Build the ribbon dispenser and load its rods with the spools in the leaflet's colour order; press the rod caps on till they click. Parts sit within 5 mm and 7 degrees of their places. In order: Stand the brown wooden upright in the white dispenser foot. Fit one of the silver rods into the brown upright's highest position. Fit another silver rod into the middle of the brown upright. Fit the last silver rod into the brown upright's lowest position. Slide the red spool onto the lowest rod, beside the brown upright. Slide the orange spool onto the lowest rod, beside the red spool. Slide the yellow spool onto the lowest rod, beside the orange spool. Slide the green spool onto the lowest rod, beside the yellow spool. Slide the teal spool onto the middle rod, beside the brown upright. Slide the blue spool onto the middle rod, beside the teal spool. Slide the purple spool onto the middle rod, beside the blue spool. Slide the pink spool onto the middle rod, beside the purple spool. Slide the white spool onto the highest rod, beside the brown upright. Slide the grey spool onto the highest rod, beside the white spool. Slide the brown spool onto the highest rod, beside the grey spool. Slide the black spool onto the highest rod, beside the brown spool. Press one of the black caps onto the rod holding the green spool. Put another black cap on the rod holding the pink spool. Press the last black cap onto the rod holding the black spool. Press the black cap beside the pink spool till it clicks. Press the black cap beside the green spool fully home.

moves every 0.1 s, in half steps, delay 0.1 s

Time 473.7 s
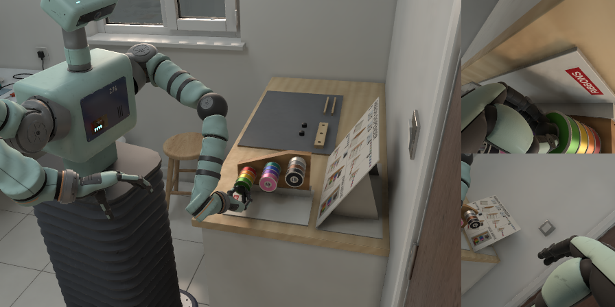C530 R443633434548586516582450527080t513490603i518589604m503590605e350562439 L501698533527495596427434517013t515476604i517450605m503451605e482632546

hold
Lt500483495i500510496m500505498
L500498508t500494499i499503499m500502500
L500498506t500501500i499499500m500499500
L500498504t500501500i499498500m500499500
L500496502t500501499i499498500m500498500
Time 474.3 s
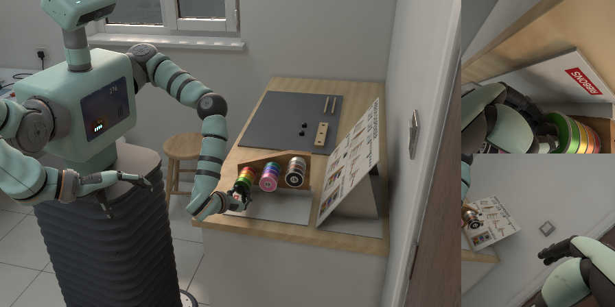C530 R443632434548586516582450527080t513490603i518589604m503590605e350562439 L501698533527495596427434517015t515478605i517450605m504450605e481632546

L498496500t500502499i499498500m500497500
L498498498t500505500i499492500m500492500
L498498496t499508500i500487500m500488500
L496496494t499506501i501487500
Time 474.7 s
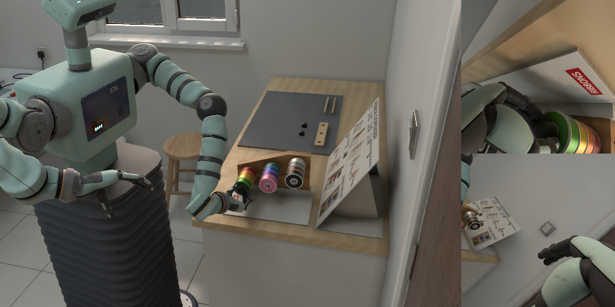C530 R443632435548587516582450527080t513490603i518589604m503590605e350562439 L501698533527495596427434517022t515480604i516446605m504446605e481632546

L491494476t499502500i501494500
L487486458498500500500t499500500i501500500
L497464460492498500500
L515444470486494500500
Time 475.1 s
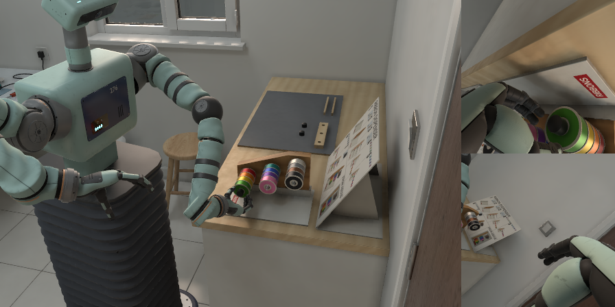C530 R443632435548587516582450527080t513490603i518589604m503590605e350562439 L499697527527495596427434517037t514485604i517435605m504436605e477633542

L535430485478492499500
L548422498470490499500e549432536
L554418502466488499500e550434546
L554418502468486499500e540440545
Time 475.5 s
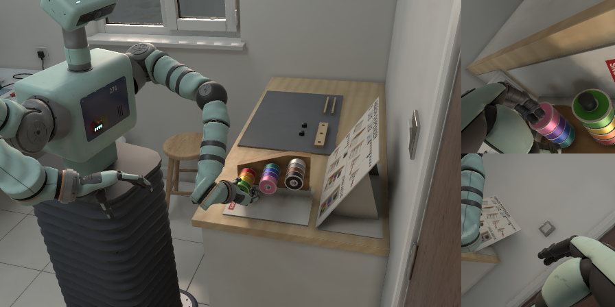C530 R443632435548586516582450527080t513490603i518589604m503590605e350562439 L506684522521511597425438524036t513485604i518437605m504436605e483620545

L552418502468486499500
L552418502468486499500
L552418502468488499500
L552420502468488499500
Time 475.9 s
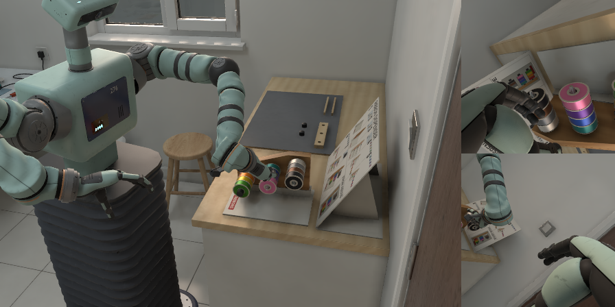C530 R443632435548586516582450527080t513490603i518589604m503590605e350562439 L517667522512536593422445531036t513485604i518437605m504436605e492607556

L554420504468488499500
L552420504468488499500
L544432503474490499500
L534448503480492499500
